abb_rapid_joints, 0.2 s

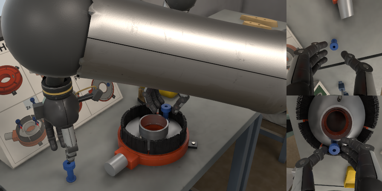R joints 130 3 -133 117 -39 21 -162, 426 -28 91, -1 -1 -100, 100 -1 -1, 34, tips 0 -27 145, 23 24 147, 0 25 146, -23 25 146. L joints 113 40 -120 100 -72 14 115, 546 248 99, 1 0 -100, -83 55 -1, 34, tips 0 26 145, 23 -25 146, 0 -25 147, -23 -25 147. Torso joints 731. Base. Camera 121 671 593, 40 -75 -53, -88 -48 0
T_ROB_R: MoveAbsJ [130.3,2.9,-133.2,117.1,-38.8,21.0,-161.6], vmax, fine, tool0;
T_ROB_R: g_MoveTo 34.3;
T_ROB_R: Set_thumb [0.0,-26.7,144.9];
T_ROB_R: Set_index [23.0,24.5,146.6];
T_ROB_R: Set_middle [0.0,25.3,146.3];
T_ROB_R: Set_ring [-23.0,24.9,146.5];
T_ROB_L: MoveAbsJ [113.0,39.9,-119.6,100.2,-72.4,14.2,114.7], vmax, fine, tool0;
T_ROB_L: g_MoveTo 33.5;
T_ROB_L: Set_thumb [0.0,26.4,145.1];
T_ROB_L: Set_index [23.0,-25.0,146.4];
T_ROB_L: Set_middle [0.0,-24.8,147.0];
T_ROB_L: Set_ring [-23.0,-24.6,146.8];
Set_torso [730.5];
Set_base [0.0,0.0,0.0];

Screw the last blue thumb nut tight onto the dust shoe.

T_ROB_R: MoveAbsJ [130.2,3.0,-133.0,117.0,-39.1,21.1,-160.4], vmax, fine, tool0;
T_ROB_R: g_MoveTo 25.5;
T_ROB_R: Set_thumb [0.0,-21.5,144.9];
T_ROB_R: Set_index [23.0,19.5,146.5];
T_ROB_R: Set_middle [0.0,21.8,146.3];
T_ROB_R: Set_ring [-23.0,19.9,146.5];
T_ROB_L: MoveAbsJ [111.1,39.8,-119.9,99.7,-71.1,12.8,114.6], vmax, fine, tool0;
T_ROB_L: g_MoveTo 34.3;
T_ROB_L: Set_thumb [0.0,27.3,145.3];
T_ROB_L: Set_index [23.0,-25.1,146.3];
T_ROB_L: Set_middle [0.0,-25.2,147.1];
T_ROB_L: Set_ring [-23.0,-25.0,146.9];
Set_base [-0.1,0.0,0.0];
